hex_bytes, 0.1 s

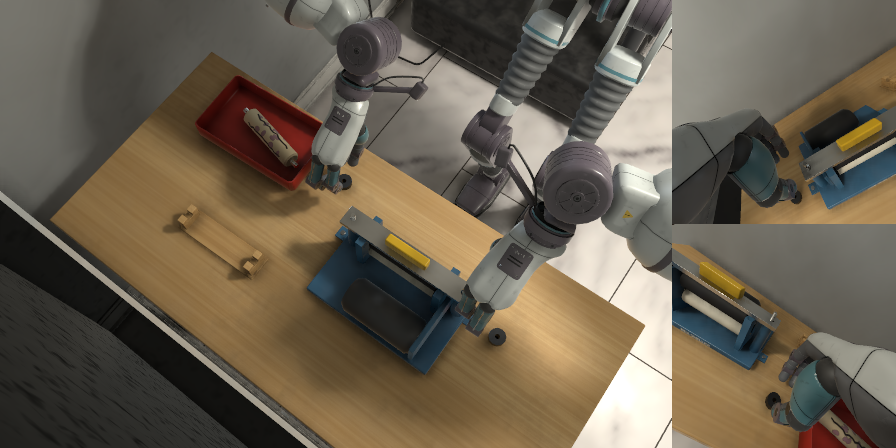R -59 1082 557, 0 100 0, -61 0 -79, 38, tips 21 29 153, 30 87 154, 6 87 154. L 162 980 287, 0 100 1, 61 0 80, 38, tips 21 -29 153, 29 -87 154, 6 -87 154. Base. Camera 1142, -6 92 38, 100 7 0

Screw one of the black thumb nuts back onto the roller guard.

800800800800800800AEE8008008008008008008008008007678058E3800800800AE4800800800800800800800800800800800800
